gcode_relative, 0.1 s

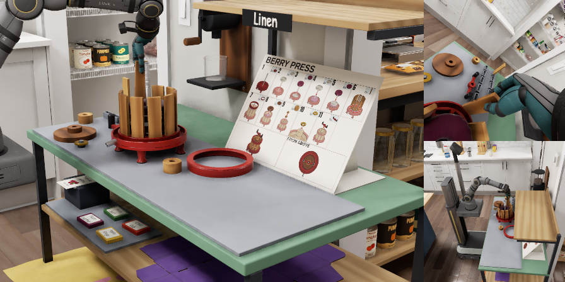R 518 -51 230, -1 -4 -100, 31 95 -4, 7, tips 12 28 105, 18 47 105, 3 47 106. Base. Camera -362 -1557 558, 57 76 -30, 80 -60 0

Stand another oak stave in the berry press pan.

G91 G1 X-1.2 Y-6.2 Z-8.0 A0.0 B0.0 C0.5 S0.0
